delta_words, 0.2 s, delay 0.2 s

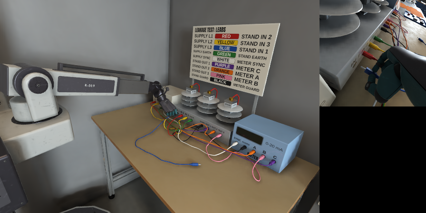R 91 521 1094, 19 95 24, 63 7 -78, 0, tips 18 37 104, 19 58 103, 7 32 69, -8 29 63, -17 31 56. Base. Camera 557, 0 38 92, 100 -1 0

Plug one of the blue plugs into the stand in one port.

R right 8 away 6 tipnear 1 ccw 2 tipleft 1t501509493i501494497m500500500r500500498l500500501 B500500500
